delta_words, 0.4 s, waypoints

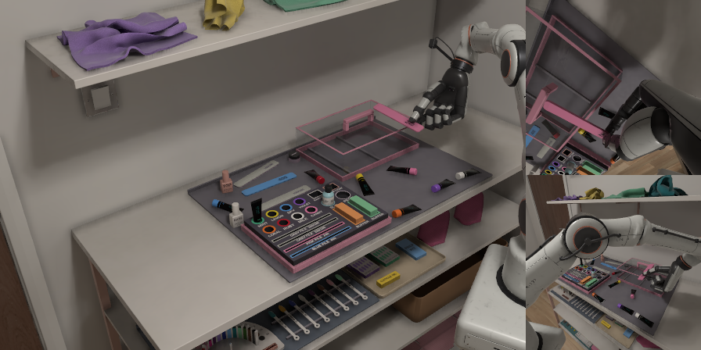R 406 786 1540, -77 30 -57, 24 95 18, 0, tips 22 53 176, 24 73 178, 9 62 93, -14 57 83, -30 58 75. Base. Camera 931, -2 52 85, 100 5 0

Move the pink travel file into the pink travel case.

R left 48 up 11 near 94 tipaway 14 ccw 22 tipright 16t502514495i502485494m500501496r499502497l500501498 B500500500
